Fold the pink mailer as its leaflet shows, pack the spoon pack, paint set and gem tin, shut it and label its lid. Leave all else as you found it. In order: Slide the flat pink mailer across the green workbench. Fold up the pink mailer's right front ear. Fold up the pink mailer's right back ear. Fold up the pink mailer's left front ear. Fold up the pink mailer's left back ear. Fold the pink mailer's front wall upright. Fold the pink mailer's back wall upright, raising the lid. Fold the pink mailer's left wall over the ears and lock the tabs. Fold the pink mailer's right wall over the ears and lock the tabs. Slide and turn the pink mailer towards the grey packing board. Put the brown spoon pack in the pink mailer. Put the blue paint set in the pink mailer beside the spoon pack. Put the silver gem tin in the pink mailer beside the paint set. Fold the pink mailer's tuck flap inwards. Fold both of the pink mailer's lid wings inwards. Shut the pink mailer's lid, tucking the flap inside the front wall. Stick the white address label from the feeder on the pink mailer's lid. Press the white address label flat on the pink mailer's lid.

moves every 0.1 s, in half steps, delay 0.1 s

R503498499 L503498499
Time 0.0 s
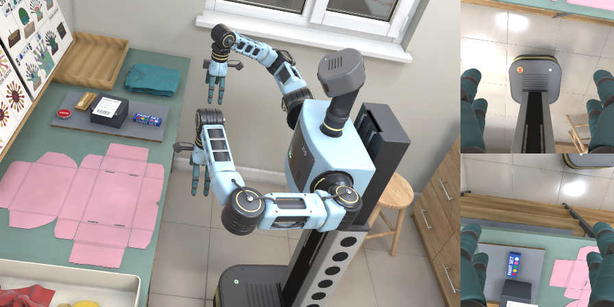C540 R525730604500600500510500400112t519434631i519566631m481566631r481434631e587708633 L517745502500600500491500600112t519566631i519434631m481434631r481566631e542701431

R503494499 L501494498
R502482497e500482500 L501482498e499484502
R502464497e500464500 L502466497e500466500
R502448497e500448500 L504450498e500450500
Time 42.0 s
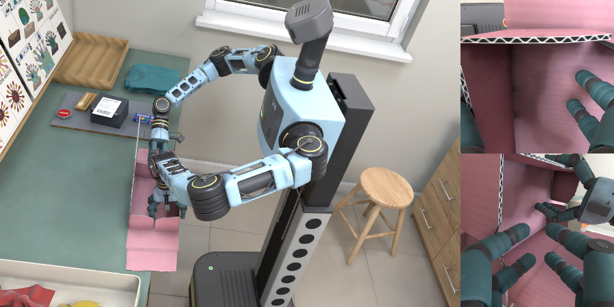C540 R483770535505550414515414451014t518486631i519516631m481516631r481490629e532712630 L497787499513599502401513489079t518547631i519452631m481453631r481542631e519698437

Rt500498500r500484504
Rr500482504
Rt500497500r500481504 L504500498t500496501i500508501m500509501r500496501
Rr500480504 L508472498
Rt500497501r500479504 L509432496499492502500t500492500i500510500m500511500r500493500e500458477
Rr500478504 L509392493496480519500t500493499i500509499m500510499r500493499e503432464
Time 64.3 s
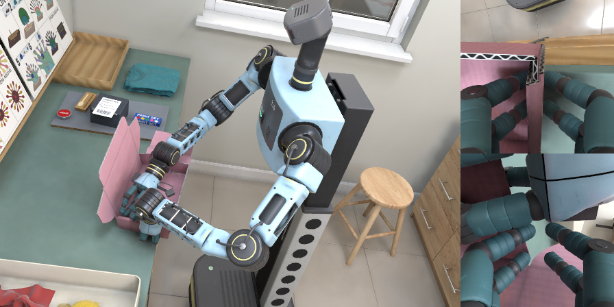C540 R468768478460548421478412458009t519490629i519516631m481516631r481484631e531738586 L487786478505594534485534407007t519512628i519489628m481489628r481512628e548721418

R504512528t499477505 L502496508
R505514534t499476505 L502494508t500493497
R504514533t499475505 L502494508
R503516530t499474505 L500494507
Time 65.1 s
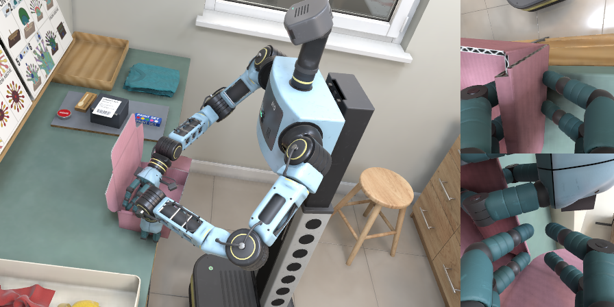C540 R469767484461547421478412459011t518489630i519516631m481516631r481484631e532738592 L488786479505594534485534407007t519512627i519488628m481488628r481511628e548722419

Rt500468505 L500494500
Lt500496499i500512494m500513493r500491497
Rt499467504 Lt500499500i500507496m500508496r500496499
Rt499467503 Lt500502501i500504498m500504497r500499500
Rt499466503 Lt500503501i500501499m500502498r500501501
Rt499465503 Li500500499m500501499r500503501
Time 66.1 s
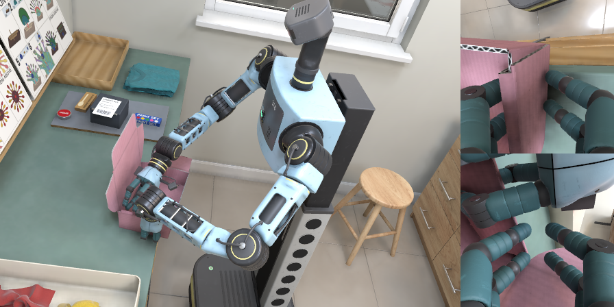C540 R469767484460547421477412459013t519487630i519516631m481516631r481484631e532738592 L488785479505594534485534407012t519514629i519486629m481486629r481513629e547722419

Lm500502500r500498500
Lt500499500m500502500r500498500
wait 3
L499502502
Rt499465503
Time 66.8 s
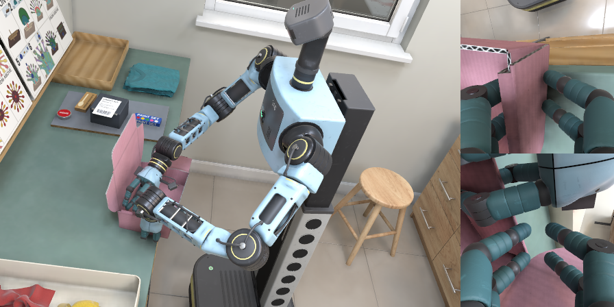C540 R469767484460547421478412459013t519486631i519516631m481516631r481484631e532738592 L488785479505594534485534407011t518513629i519486629m481486629r481513629e547722419

hold
hold
R499512509 Lt500492497i500513495m500513495r500488495
R500504507 Lt500482492i500528485m500528485r500473485
R500504507 Lt500474485i500537473m500537473r500463472
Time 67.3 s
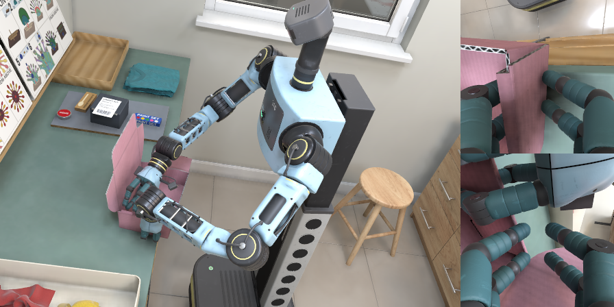C540 R469766484460547421477412459017t519483632i519516631m481516631r481484631e532738592 L488785479505594534485534407005t519510628i519489629m481489628r481510628e547722419

R500508507 Lr500464472
Li500536473r500465473
Rt499474501
Rt499476501 Lt500478486
Rt499477502
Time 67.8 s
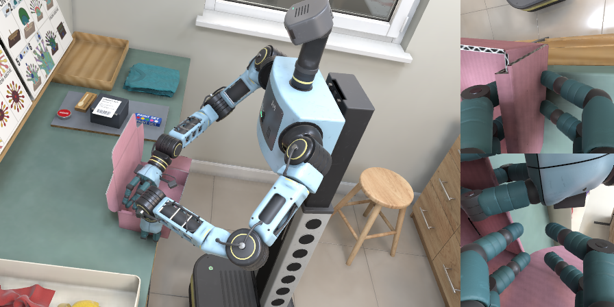C540 R469765484461548421478412458021t519479632i519516631m481516631r481484631e532738592 L488786479505594533485534407003t519509628i519490628m481490628r481509628e547722419

Rt499478502
Rt499480502
Rt500481502
Rt500482502
Rt500482502
R500516504t500483502
R500524504t499484502
R500530504t499485502
R500530504
Rt499482503
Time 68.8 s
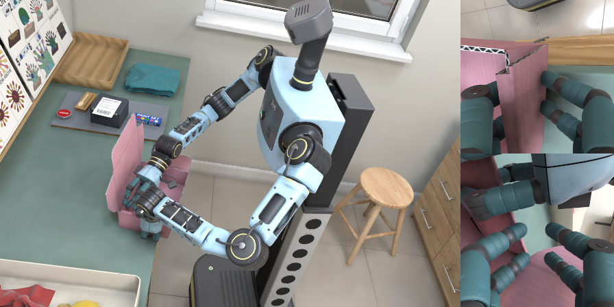C540 R469767484461548421477412458014t519486630i519516631m481516631r481484631e532738592 L488785479505594533485534407003t518509628i519490628m481490628r481509628e547722419

hold
Rt499478504
Rt499477505
Rt499476505
hold
Rt499475505 Lt500480489i500533475m500533476r500468477
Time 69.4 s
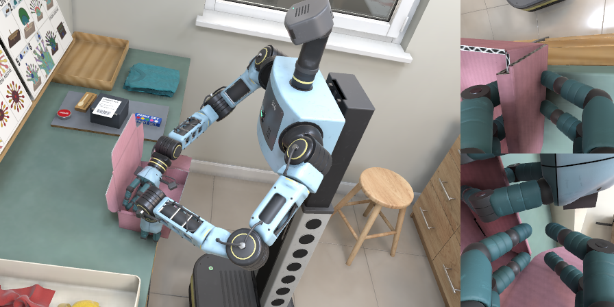C540 R469767484461547421477412458013t519487630i519516631m481516631r481484631e532738592 L488785479505594533485534407004t519510628i519490628m481490628r481510628e547722419

Rt499474505 Lt500485493i500527483m500526484r500474485
Lt500490496i500520489m500519489r500481490
Rt499473504 Lt500493497i500516492m500515492r500485493
R499518502t499473504 Lt500494498i500513494m500512494r500488495
Rt499472504 Lt500496499i500510495m500510496r500490496
Lt500496499i500509496m500508497r500491497
Rt499471504 Lt500497499i500507497m500507497r500492497
Lm500506497r500493497
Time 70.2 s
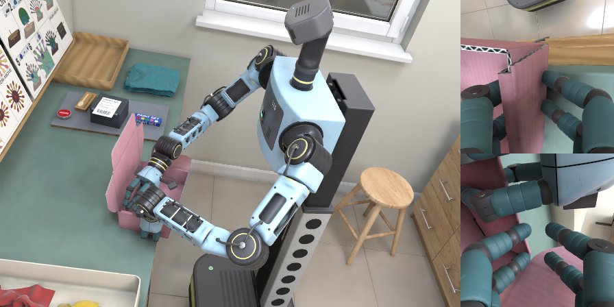C540 R470767485461547421477412458014t518486631i519516631m481516631r481484631e532738592 L488785479505594534485534407007t518512629i519489629m481489629r481512629e547722419

Rt499470504 Lt500497499i500506497m500505497r500494497
Lm500505498
Rt499469504 Lt500498500i500505498
Lt500499500i500504499m500503499r500496499
Rt499468504 Lt500500501i500501500m500501500r500498500
Lt500501500i500500499m500499500r500500501
Rt500468503 L499502502t500502501i500499500m500498501r500501501
Rt500467503 Li500499500m500498500r500501500
Li500499500m500498500r500501500
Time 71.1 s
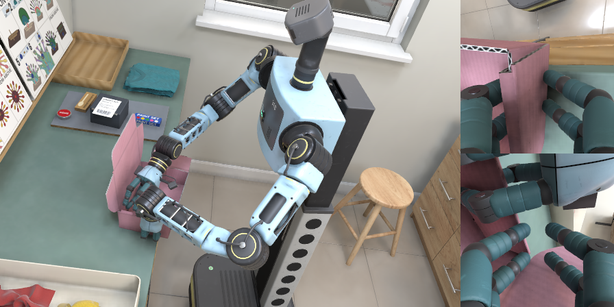C540 R470767485461547421477412458014t519485631i519516631m481516631r481484631e532738593 L488785479505594534485534407011t518514630i519487629m481487630r481513630e547722419

Lt500501500i500499500
Lm500499500
hold
Rt499467502 Li500500501r500501500
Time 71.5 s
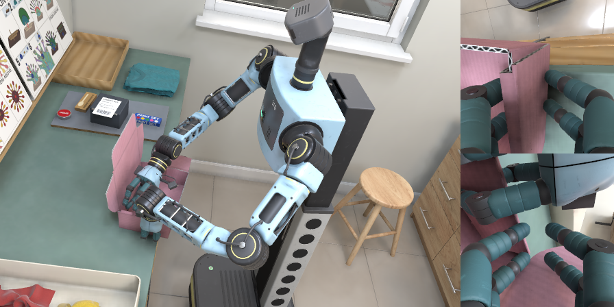C540 R469767485461547421477412459015t519485631i519516631m481516631r481484631e532738592 L488785480505594534485534407014t518515630i519485630m481484630r481515630e547722419

Lm500499500
hold
hold
Li500501499m500501500r500499500
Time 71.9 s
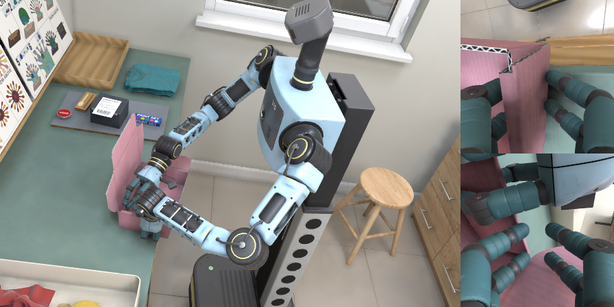C540 R469767485461547421477412459015t519484630i519516631m481516631r481484631e532738592 L488785480505594534485534407015t518515630i519484631m481483630r481515630e547722419

Rt499467503
L498502496
hold
hold
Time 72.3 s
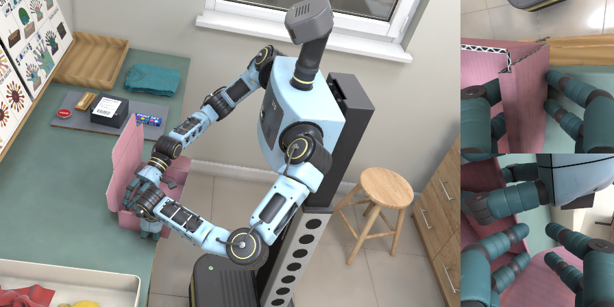C540 R469767485461547421477412459016t519484631i519516631m481516631r481484631e532738592 L487785479505594534485534407015t518515630i519484630m481483630r481515630e547722419

Li500501500
Rt499468503
hold
hold
Lm500501500
hold
hold
hold
Rt499469503
hold
Rt499469504
hold
hold
hold
hold
Rt500469503
hold
hold
hold
hold
hold
hold
hold
Rt499468503
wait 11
Rt499468502
hold
hold
hold
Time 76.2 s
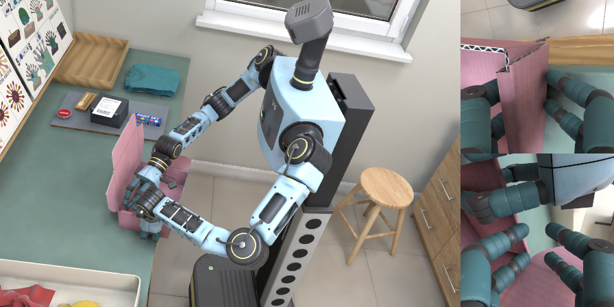C540 R469767485461547421477412459016t519484631i519516631m481516631r481484631e532738592 L487785479505594534485534407015t518515630i519484631m481483630r481515630e547722419

hold
hold
hold
hold
Rt499467503
hold
Rt499468503
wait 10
Rt500469503
hold
hold
hold
hold
hold
hold
hold
hold
Rt499469504
hold
hold
hold
hold
Rt499469503
hold
hold
hold
hold
hold
hold
Rt499469502
hold
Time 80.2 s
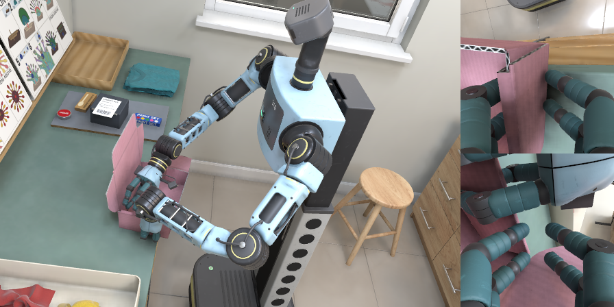C540 R469767485461547421477412459015t518484631i519516631m481516631r481484631e532738592 L487785479505594534485534407015t518515630i519484631m481483630r481515630e547722419

hold
hold
Rt499468503
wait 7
Rt500467503
hold
hold
hold
hold
Rt499468503
hold
hold
hold
hold
R499498502
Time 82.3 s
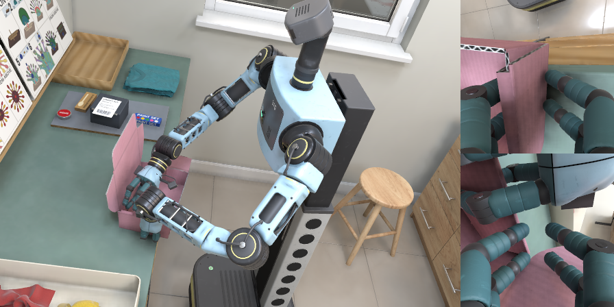C540 R469767485461547421477412459015t519484631i519516631m481516631r481484631e532738592 L487785479505594534485534407015t518515630i519484631m481483630r481515630e547722419

R503476507504500500500t499461501i500506500m500507500r500494500
R522466537507502492500t499458498i500511500m500512500r500489500 L500500500
R546466572512502484500
R565456602512504477500t501509499r500493500
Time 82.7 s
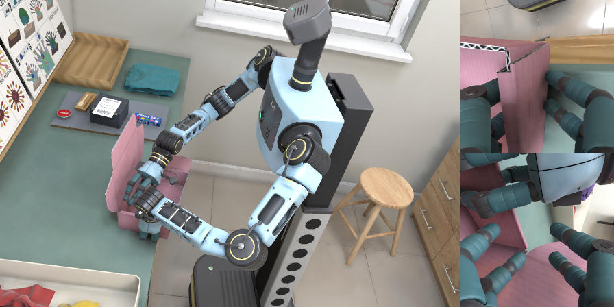C540 R474761492463553424471416455066t518443630i519525631m481526631r481475631e533738598 L487786479506594534485535407016t518515630i519484631m481483630r481515630e547722419

R573458619509504470500t501510500i500519500m500519500r500481500
R564466622489512452500t501510500m500517500 Lt500499500
R551476621466522433500
R537484618447530417500e572454606
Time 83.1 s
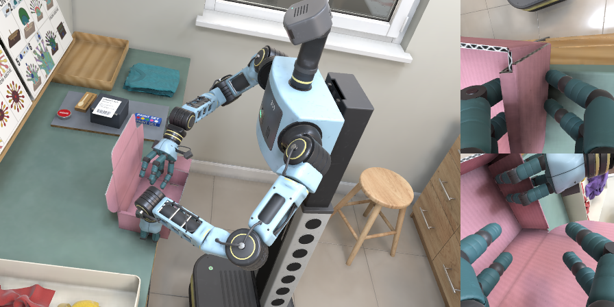C540 R485756514474556421442426467069t519456631i519542631m481542631r481458631e541732618 L487785479506594534485534407016t518516631i519483631m481483630r481515630e548722419

R530492616436534408500t500499500i500504500m500503500r500496500e579452594
R524502608431534405500t500499500m500502500e582468566
R517514596431530405500e580494530
R508526580433524409500e571524491
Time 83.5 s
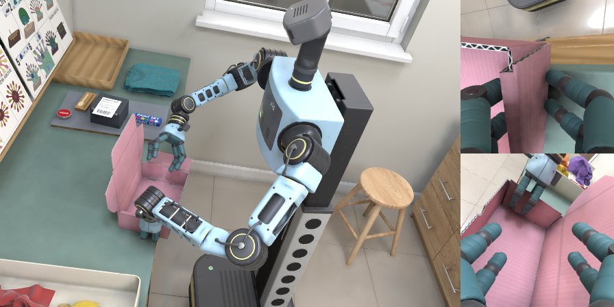C540 R489756530482536408408460502073t519456631i519544631m481544631r481456631e556726631 L487785479506594534485534407016t518516631i519483631m481483630r481515630e548722419

R505536561439516419500e554538469
R502548539456510445500e532540463
R505554519
R503546507
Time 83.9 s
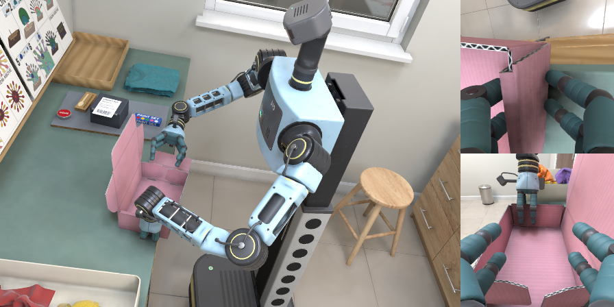C540 R489763539485515402401499515073t519455631i519544631m481544631r481456631e563732625 L487786479506594534485534407016t518516631i519483631m481483630r481515630e548722419

R503532502t500501500
R502518501t500508500i500489500m500489500r500511500
R503508499t500505500i500496500m500496500r500504500
R503504499i500497500m500497500r500503500
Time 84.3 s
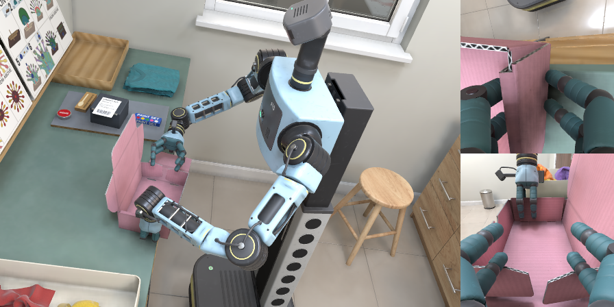C540 R489767539485514402401500515062t519461631i519539632m481539631r481460632e563734623 L487785479506594534485534407016t518516631i519483631m481483630r481515630e547722419

Rt500509499i500488498m500488498r500512498
R500504500t500518497i500474495m500473495r500527495
R500504500t500522496i500469492m500468492r500532492
R500506500t500497501i500505501m500505501r500497501
